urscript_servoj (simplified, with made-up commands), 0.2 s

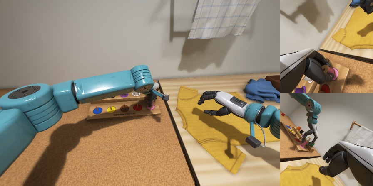R joints 108 82 -115 121 -20 -7 102, 545 -260 897, 49 33 -81, 67 46 59, 24, tips 15 27 124, 21 66 125, 4 66 125. L joints 94 7 -86 77 49 -66 55, 623 -56 852, 3 0 -100, -93 36 -3, 21, tips 15 -28 124, 21 -63 125, 4 -66 125. Torso joints 197. Base. Head 0 40. Camera 201 0 1259, 76 0 -64, 0 -100 0
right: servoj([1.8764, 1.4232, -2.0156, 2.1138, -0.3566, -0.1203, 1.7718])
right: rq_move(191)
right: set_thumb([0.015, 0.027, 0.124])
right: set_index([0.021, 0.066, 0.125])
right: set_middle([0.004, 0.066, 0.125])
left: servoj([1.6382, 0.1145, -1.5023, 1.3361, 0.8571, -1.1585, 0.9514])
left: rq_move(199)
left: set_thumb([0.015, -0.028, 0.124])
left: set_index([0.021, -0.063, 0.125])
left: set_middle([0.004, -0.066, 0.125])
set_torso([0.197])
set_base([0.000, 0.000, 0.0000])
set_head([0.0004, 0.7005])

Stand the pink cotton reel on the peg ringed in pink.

right: set_index([0.021, 0.067, 0.125])
left: servoj([1.6236, 0.1138, -1.5076, 1.3317, 0.8435, -1.1473, 0.9546])
left: rq_move(237)
left: set_thumb([0.015, -0.040, 0.121])
left: set_index([0.021, -0.057, 0.123])
left: set_middle([0.004, -0.061, 0.123])
